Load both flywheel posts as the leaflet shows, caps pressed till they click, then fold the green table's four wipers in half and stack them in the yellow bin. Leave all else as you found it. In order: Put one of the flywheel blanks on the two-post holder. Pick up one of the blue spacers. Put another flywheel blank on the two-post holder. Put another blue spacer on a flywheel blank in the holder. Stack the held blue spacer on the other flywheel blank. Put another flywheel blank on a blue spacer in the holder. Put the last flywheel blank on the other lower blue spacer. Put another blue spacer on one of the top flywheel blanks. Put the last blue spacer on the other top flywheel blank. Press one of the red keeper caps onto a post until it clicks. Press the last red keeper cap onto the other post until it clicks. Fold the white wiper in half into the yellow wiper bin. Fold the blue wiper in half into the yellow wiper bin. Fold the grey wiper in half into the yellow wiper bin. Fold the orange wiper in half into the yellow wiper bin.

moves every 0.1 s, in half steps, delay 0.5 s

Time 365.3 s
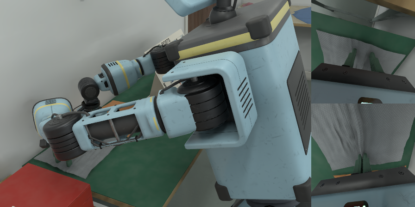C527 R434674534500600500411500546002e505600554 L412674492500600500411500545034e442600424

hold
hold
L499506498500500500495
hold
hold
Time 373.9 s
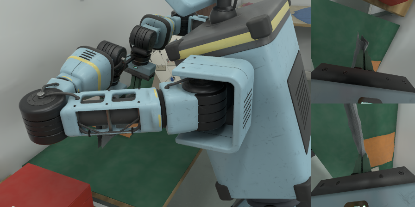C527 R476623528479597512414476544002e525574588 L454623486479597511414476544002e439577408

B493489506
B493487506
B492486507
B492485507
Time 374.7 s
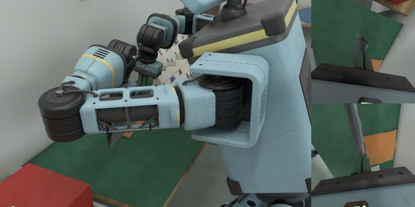C527 R482623531479597511412476542002e529574592 L462623488478597511413476542002e448577410

L500500500 B489480510
B488479510
R500500500 B487478511
B487477512
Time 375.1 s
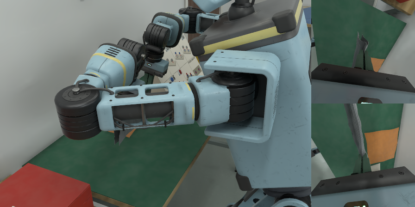C527 R488623534478597511411476539002e533574595 L468623491478597510412476540002e456577412

B487476512
B486475512
B485474513
B484472514
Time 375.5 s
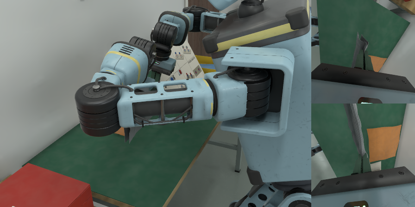C527 R494623537478597510410476537002e537574600 L476623493478597509410476537002e466577414

B484472514
B484471514
B483470514
B483469515
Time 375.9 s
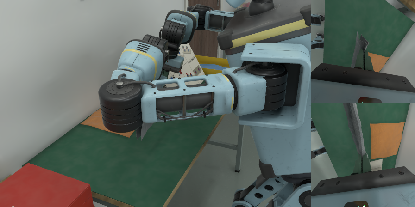C527 R502623541478597509409476533002e542574606 L485623497477597508409476534002e478577417

B483469516
B482468516
B481467516
B481466517
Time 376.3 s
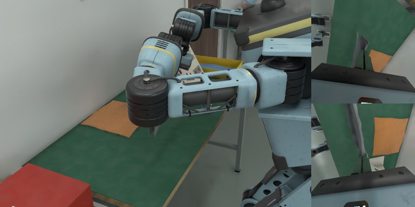C527 R511623547477597508407476529002e548574613 L496623502477597507408476530002e492577422

B481466517
B481465517
B480465517
B480464518
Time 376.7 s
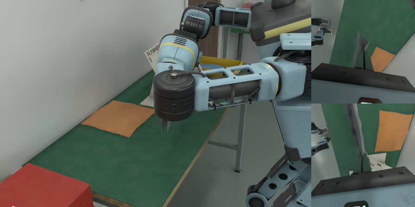C527 R520623553477597507406476525002e554574621 L508623508477597506406476525002e507577427

B480463518
B479462519
B479462519
B479462519
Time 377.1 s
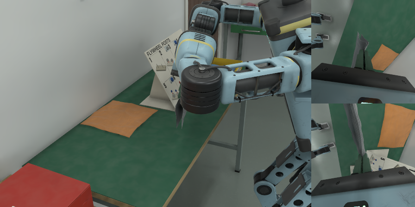C527 R530623561477597506405476520002e560574630 L520623515476597505405476520002e524577434

B478462519
B478461519
B478460519
B478460519
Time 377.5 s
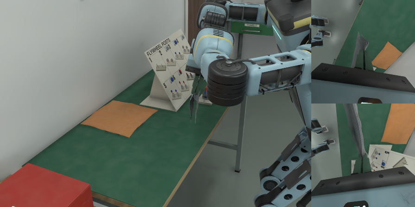C527 R540623570476597504404476514002e566574640 L533623523476597504404476515002e541577443

B478460520
B478460520
B477459520
B477459520
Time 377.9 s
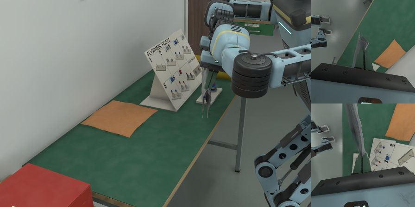C527 R550623579476597503403476509002e572574651 L546623532476597502403476509002e558577453

B477459520
B477459520
B478459520
B478459521
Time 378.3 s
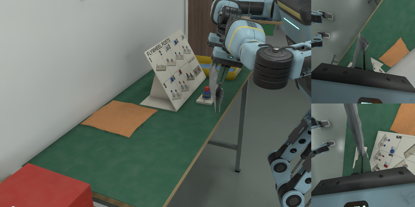C527 R560623590476597502403476503002e577574663 L558623543476597501403476503002e576577464

B477459521
B477459520
B477459520
B477459520
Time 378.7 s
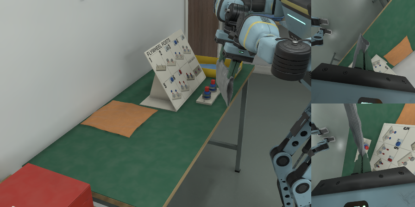C527 R569623602476597500403476497002e582574676 L571623554476597499403476497002e593577477

B477459520
B477459520
B478459520
B478460520
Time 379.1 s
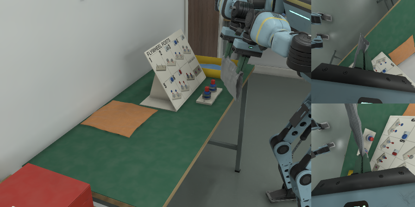C527 R577623612476597499403476491002e586574688 L581623565476597498403476492002e609577491

B478460520
B478460520
B478460519
B478461519
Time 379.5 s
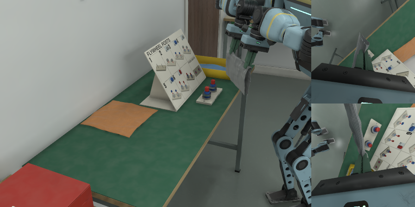C527 R585623626476597497404476484002e589574701 L593623579476597496404476485002e625577505

B478462519
B479462519
B479462519
B479463518
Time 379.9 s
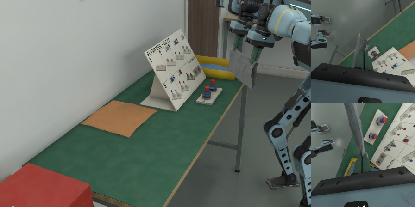C527 R592623639476597495405476478002e591574714 L602623592476597495405476479002e639577521

B480463518
B480464518
B480465518
B480465517
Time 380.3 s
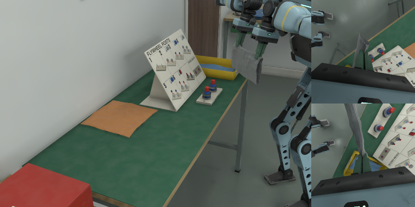C527 R598623651476597494407476473002e593574727 L611623606477597493407476473002e652577536

B481465517
B482466516
B482467516
B482468516
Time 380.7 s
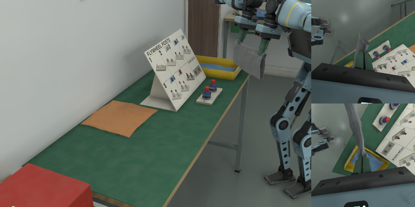C527 R603623664477597493408476468002e593574738 L618623619477597492408476468002e663577552

B482469516
B483470515
B483471514
B484471514
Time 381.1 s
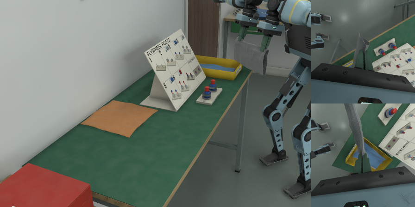C527 R606623675477597492410476463002e593574750 L624623632477597491410476464002e672577567

B484472514
B485473514
B486474513
B486475512
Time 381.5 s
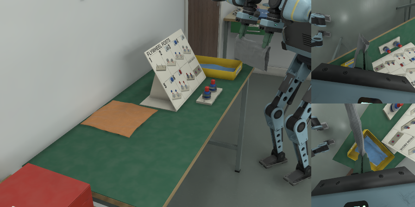C527 R610623686478597490412476459002e593574760 L629623643478597490412476459002e681577581

B486476512
B487477512
B487478511
B488479510
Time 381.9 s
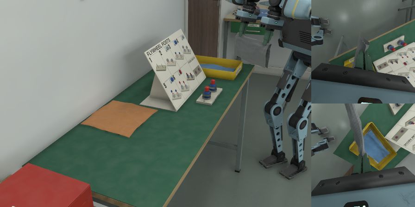C527 R612623696478597489414476455002e592574769 L634623654478597489414476456002e687577594

B489480510
B489481509
B490482509
B491483508
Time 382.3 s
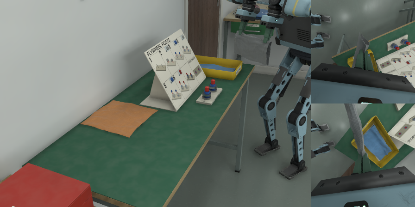C527 R613623704479597489416476452002e591574776 L637623663479597488416476452002e693577606

B491484508
B491485507
B492487507
B493488506
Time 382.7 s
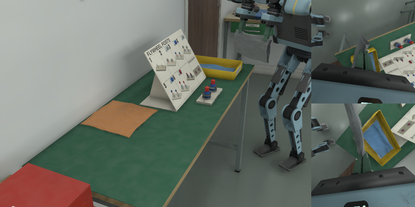C527 R614623711479597488417476450002e589574783 L639623671479597487417476450002e697577616

B494489505
B495490505
B495491505
B495492504
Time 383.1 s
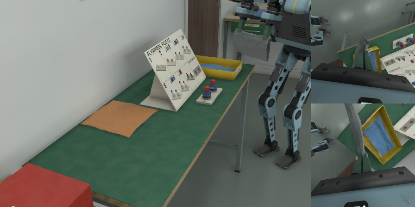C527 R615623717479597488418476448002e588574788 L640623677480597487418476448002e700577623

B496494503
B497495502
B498496502
B498497502
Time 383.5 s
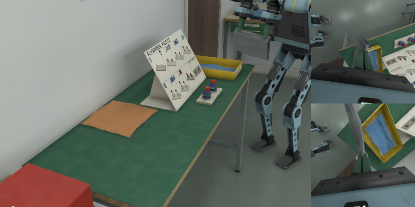C527 R615623720479597487419476446002e588574792 L641623681480597487419476447002e702577629

hold
hold
hold
hold
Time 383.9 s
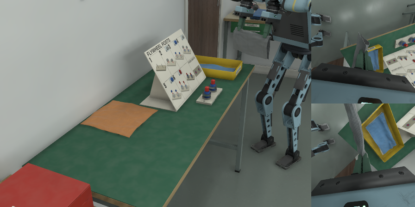C527 R616623723479597487420476446002e587574794 L642623683480597486419476446002e703577632

hold
hold
hold
hold
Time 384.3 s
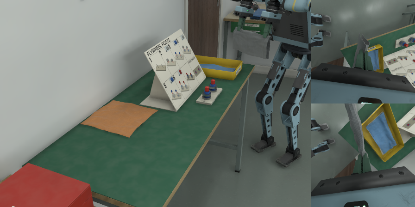C527 R616623723480597487420476445002e587574794 L642623684480597486420476446002e704577633

hold
hold
hold
hold
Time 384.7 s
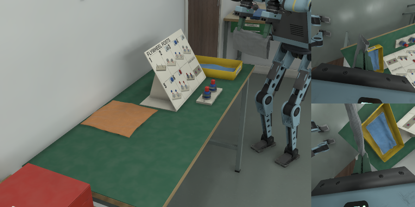C527 R616623723480597487420476445002e587574794 L642623684480597486420476446002e704577633

hold
hold
R486500497499496502500 L490500501499496502500
R469500494498494504500 L478500499498494504500
R452500492498490504500 L464500499495490504500
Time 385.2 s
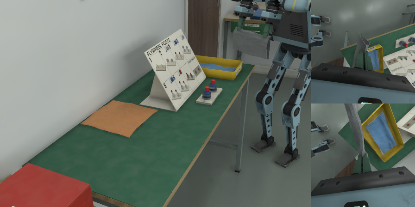C527 R616623723480597487420476445002e587574794 L642623684480597486420476446002e704577633

R440500488495488504500 L456498501494488506500
R434498487494486506500 L451498503496486507500
R434498487494486506500 L451498503496486507500
R435498485494486506500 L452500501494486506500
R435500485494486506500 L452500501493486508500
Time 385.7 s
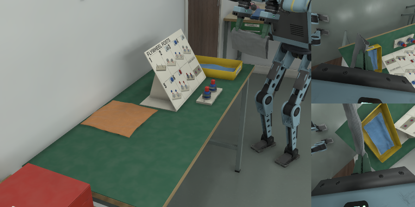C527 R611623722478597485422474443002e587574796 L639623684479597485422474443002e702577634

R435500485492486507500 L452498501493486508500
R435500485493486505500e498498520 L451498503494486506500
R437498486494486506500 L451498503494488506500
R436498483493488505500 L451500503494486506500
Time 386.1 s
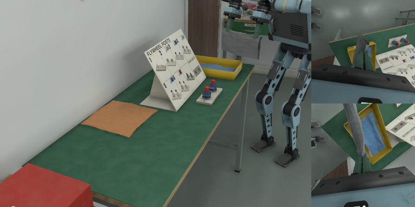C527 R599623720477595480429469437002e586575802 L630623684477595480428469437002e694577638

R438500484493488505500 L451500503493486505500
R438500484493486505500 L451500503493486505500
R436498483493486505500 L451498503493486505500
R439500483493486505500 L452500504493488505500
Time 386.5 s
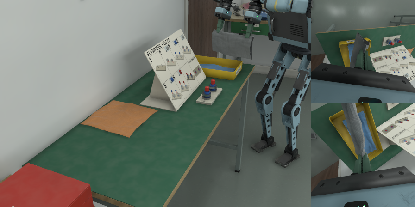C527 R582622716475593472438462431002e585576806 L617622685475593472438462431002e686576644

R446502482494486503500 L454502500494488506500
R451506480494490503500 L459506496495490504500
R460508478494492503500 L467510489495492504500
R468512476496494503500 L474514486495494504500
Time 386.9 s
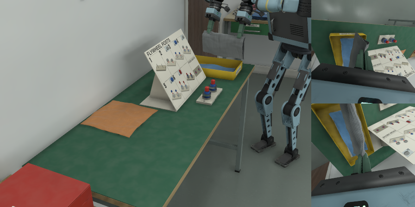C527 R568622713474590465447456427002e585577808 L606622685475590464447457427002e678576652

R473516474496494503500 L476516482496494503500
R475516475496494503500e503504479 L477514483496496503500
R478512481496496503500 L482512488496496503500
R483506486 L486508492
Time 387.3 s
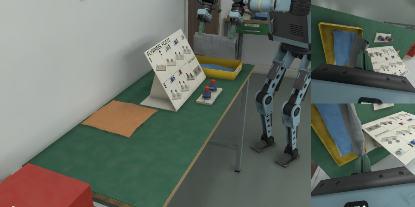C527 R556623709475587458455452425002e585579806 L597623685475588458455452425002e672576660

L493502496
L499500497
R500500500
hold
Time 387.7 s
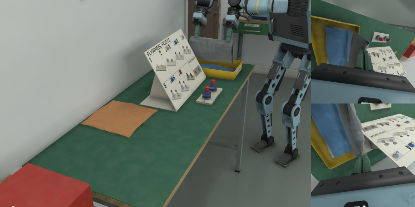C527 R550627704476586455459449424002e586581801 L591627681475586455459449425002e669577663

hold
hold
L500500500
hold
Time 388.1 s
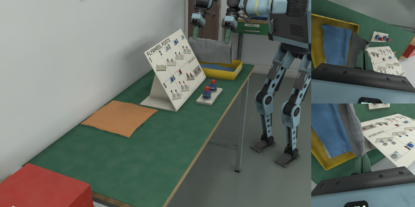C527 R548627702475585454460448425002e586581799 L590627680475585454460448425002e669578664

hold
hold
hold
R499506497 L499506497
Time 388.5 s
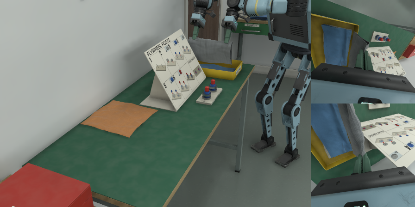C527 R548627702475585454460448425002e586581799 L590627680475585454460448425002e669578664

R498514492498498499500 L497516494
R495524488 L494524490498498499500
R493530487 L493530487
R493532487499500502500 L493532487
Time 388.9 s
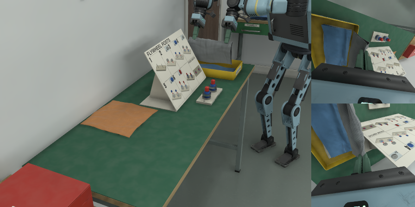C527 R548627702475585454460448425002e586581799 L590627680475585454460448425002e669578664

R493530487 L493528487499500502500
R497524494 L495522493
R500520500 L501520498
R503516506 L503518506501500498500
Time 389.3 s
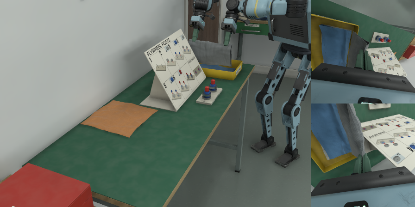C527 R547631701476585454460448425002e587583798 L589631679476585454460448425002e669579664

R506516510503500499500 L505516512
R507516513 L508516515503500499500
R508518515504500497500 L509516516503500499500
R508520518 L509518516503500499500
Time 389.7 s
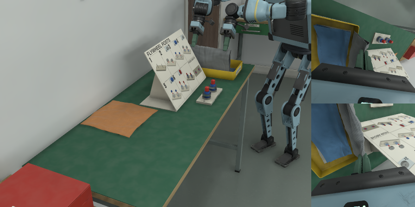C527 R546637699475585453460447425002e588586795 L588637676476585453461447425002e669582665

R508520518503500499500 L508520518503500499500
R508520518503500499500 L508522518504500497500
R508520518504498497500 L509520516
R508522518 L509522516503500499500
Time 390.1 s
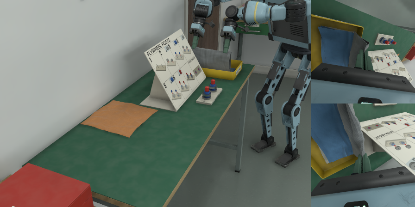C527 R548641701476586455460449424002e587588797 L590641679476586455460449424002e668584665

R511522517503500499500 L508522518503500499500
R510520519503500499500e498500512 L510520519504500497500
R508520518503500499500 L510520519
R508520518504500497500 L508522518503500499500
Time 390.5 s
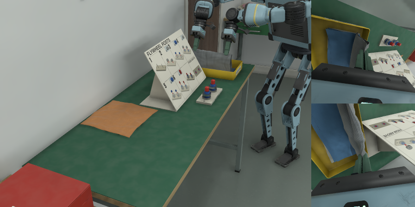C527 R550645705477587457460451423002e587590800 L592645683478587456459451423002e668587666

R508522518 L508522518503500499500
R508520518503500499500 L509520516504500497500
R510522519504500497500 L511522517504500497500
R509522516504500497500 L511522517505500498500
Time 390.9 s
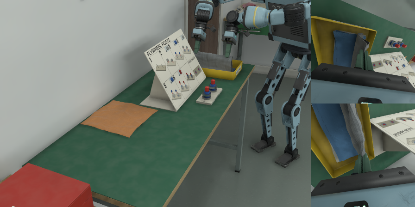C527 R552650709478588458459453422002e587591803 L594650687479588458459453422002e668589667

R509520516504500497500 L508520518
R508520518505500498500 L509520516504498497500
R508522518 L510522519504500497500
R510522519504500497500 L510522519504500497500
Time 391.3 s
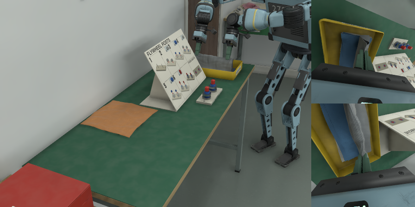C527 R554654713479590461459455421002e587592806 L596654691480590460458455421002e668592668

R511520517504500497500 L508520518504500497500
R508516515504500497500 L508516515504500497500
R506516515504500497500 L507516513505500498500
R505516512504500497500 L507514513
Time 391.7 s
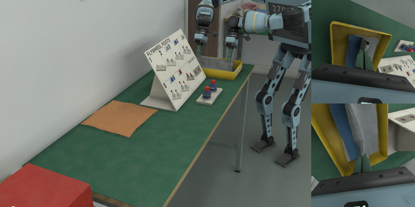C527 R556658717481591463458458419002e587594808 L598658694481591463458458420002e669595669

R508514511505500498500 L506514510503500499500
R506510510 L504512509503500499500
R502508508 L503508506
L503504504501500498500
